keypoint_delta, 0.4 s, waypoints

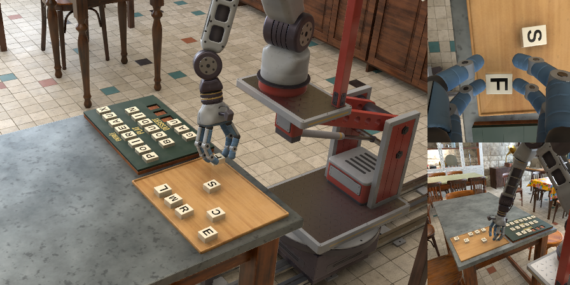R 52 874 1368, 17 94 -29, -84 -1 -54, 34, tips 18 -25 147, 18 25 147, -18 26 147, -18 -26 147. Base. Camera 936, 2 52 85, 100 -4 0

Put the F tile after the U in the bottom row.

R453488586498503502491501498t500500500i500500500m500498498r500502499 B500500500
